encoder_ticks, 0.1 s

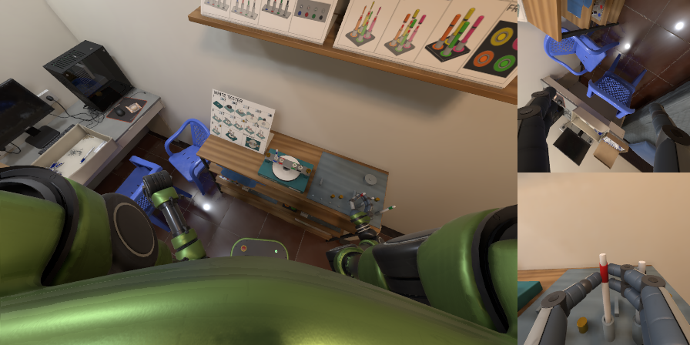R joints 70 3 52 85 -95 -34, 419 -498 135, 97 -23 -4, -23 -97 -1, 5, tips 0 -10 144, 12 12 146, -12 12 146. L joints 35 -17 124 -26 -106 -32, 327 460 224, 42 39 -82, -90 5 -44, 126, tips 0 75 145, 12 -74 147, -12 -74 147. Torso joints 825. Base. Camera 94 4 990, 44 4 -90, 8 -100 0
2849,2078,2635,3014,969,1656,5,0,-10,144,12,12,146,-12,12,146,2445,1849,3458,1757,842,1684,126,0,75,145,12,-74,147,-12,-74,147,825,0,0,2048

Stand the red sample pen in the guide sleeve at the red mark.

2839,2015,2805,3030,962,1763,0,0,7,136,12,-3,140,-12,-5,139,2445,1849,3458,1757,842,1684,126,0,75,145,12,-74,147,-12,-74,147,825,0,0,2048
